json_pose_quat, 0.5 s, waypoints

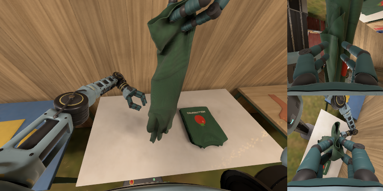R 361 -99 801, 9 49 -87, 89 35 29, 0, tips 19 -1 131, 19 11 132, -19 8 132, -19 -8 132. L 459 -23 392, -70 -63 -34, 67 -74 0, 29, tips 19 23 131, 19 -23 131, -19 -23 131, -19 22 131. Base. Head -5 48. Camera 134 -7 838, 67 -6 -74, -9 -100 0
{"right": {"position": [0.361, -0.099, 0.801], "rotation": [0.098, -0.519, -0.815, -0.240], "gripper": 0.000, "thumb": [0.019, -0.001, 0.131], "index": [0.019, 0.011, 0.132], "middle": [-0.019, 0.008, 0.132], "ring": [-0.019, -0.008, 0.132]}, "left": {"position": [0.459, -0.023, 0.392], "rotation": [0.207, 0.764, 0.295, -0.535], "gripper": 0.029, "thumb": [0.019, 0.023, 0.131], "index": [0.019, -0.023, 0.131], "middle": [-0.019, -0.023, 0.131], "ring": [-0.019, 0.022, 0.131]}, "base": [0.000, 0.000, 0.000], "head": [-0.089, 0.837]}

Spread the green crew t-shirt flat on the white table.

{"right": {"position": [0.361, -0.101, 0.801], "rotation": [0.098, -0.520, -0.813, -0.243], "thumb": [0.018, 0.028, 0.108], "index": [0.019, -0.033, 0.096], "middle": [-0.019, -0.035, 0.095], "ring": [-0.019, 0.035, 0.095]}, "left": {"position": [0.457, -0.023, 0.392], "rotation": [0.206, 0.765, 0.296, -0.534], "gripper": 0.030, "ring": [-0.019, 0.023, 0.131]}}
